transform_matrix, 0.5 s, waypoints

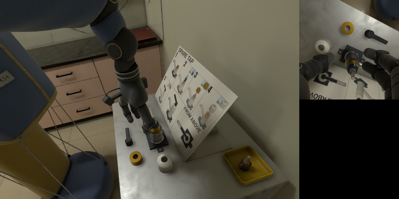R 683 -220 171, 0 0 -100, -58 81 0, 55, tips 0 -40 177, 15 39 178, -15 38 178. Base. Camera 767 -581 561, -8 77 -63, 99 1 -12
matrix: -0.813 -0.582 -0.002 0.683 -0.582 0.813 -0.002 -0.220 0.003 0.000 -1.000 0.171; gripper: 0.055; thumb: 0.000 -0.040 0.177; index: 0.015 0.039 0.178; middle: -0.015 0.038 0.178
base: 0.000 0.000 0.000

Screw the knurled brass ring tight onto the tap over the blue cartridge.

matrix: -0.501 -0.866 -0.009 0.647 -0.866 0.501 -0.003 -0.258 0.007 0.006 -1.000 0.114; gripper: 0.056; thumb: 0.000 -0.039 0.177
